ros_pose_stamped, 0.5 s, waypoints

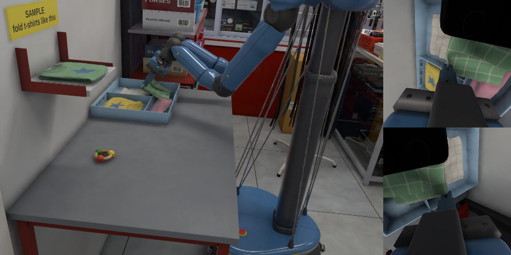R 669 -121 920, 55 13 -83, 81 14 56, 2. L 648 0 919, 56 6 -83, -81 -14 -56, 2. Base. Camera 77 1465 1443, 20 -88 -43, -97 -25 7
right_pose: {position: {x: 0.6687, y: -0.1209, z: 0.9203}, orientation: {x: 0.613, y: 0.733, z: 0.237, w: 0.177}}
right_gripper: {position: 0.0020}
left_pose: {position: {x: 0.6481, y: -0.0001, z: 0.9192}, orientation: {x: -0.727, y: 0.620, z: -0.203, w: 0.214}}
left_gripper: {position: 0.0019}
base: {forward: 0.0000, left: 0.0000, turn_left: 0.000}

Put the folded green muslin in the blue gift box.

right_pose: {position: {x: 0.7412, y: -0.1085, z: 0.8797}, orientation: {x: 0.617, y: 0.740, z: 0.215, w: 0.161}}
right_gripper: {position: 0.0000}
left_pose: {position: {x: 0.7215, y: 0.0128, z: 0.8795}, orientation: {x: -0.731, y: 0.627, z: -0.185, w: 0.196}}
left_gripper: {position: 0.0000}
base: {forward: 0.0000, left: 0.0002, turn_left: 0.000}
